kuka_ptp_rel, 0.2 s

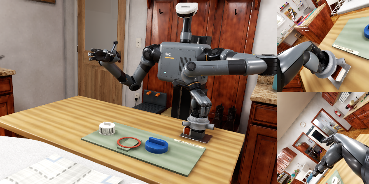R joints -13 30 28 131 -104 36 -120, 495 -259 337, 57 82 5, 81 -58 8, 96, tips 17 -13 122, 29 106 123, 6 107 125, -18 107 121. L joints 55 82 -58 130 -122 107 -54, 417 268 87, 1 0 -100, -37 -93 0, 2, tips 12 -32 123, 24 -56 125, 6 -45 63, -14 -43 56. Torso joints 646. Base. Camera 1420 616 455, -80 -55 -24, -58 81 6

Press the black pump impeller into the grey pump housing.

L: GRIP(4.9)
L: SET_thumb({thumb_x 0.5, thumb_y 3.2, thumb_z 0.4})
L: SET_index({index_x 0.1, index_y -2.8, index_z 0.4})
